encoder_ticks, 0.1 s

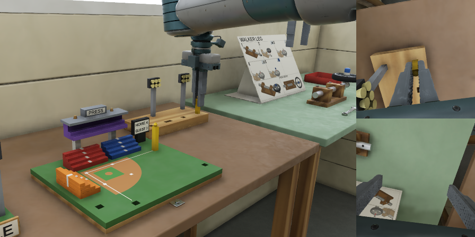R joints 83 79 -65 113 -84 107 -145, 472 -501 266, 0 0 -100, 0 100 0, 128. L joints 81 -8 -91 59 -98 85 -28, 649 -150 69, 0 0 -100, -100 10 0, 11. Torso joints 712. Base. Camera -19 803 367, 59 -75 -29, -78 -63 4
2993,2943,1303,3330,1088,3263,393,128,2970,1961,1012,2720,936,3018,1724,11,712,0,0,2048

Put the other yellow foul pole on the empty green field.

2993,2943,1303,3331,1088,3263,394,128,2993,1966,1024,2736,950,3039,1732,0,712,0,0,2048
